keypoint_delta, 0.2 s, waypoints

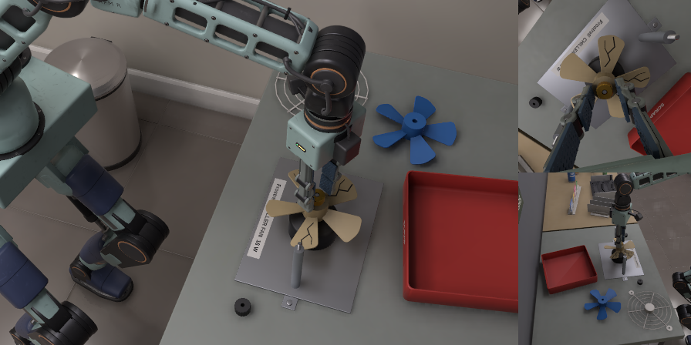R 94 899 603, 0 100 0, 73 0 68, 35. Base. Camera 1018, 0 82 58, 100 0 0

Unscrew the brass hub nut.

R500500500487500524513500475 B500500500
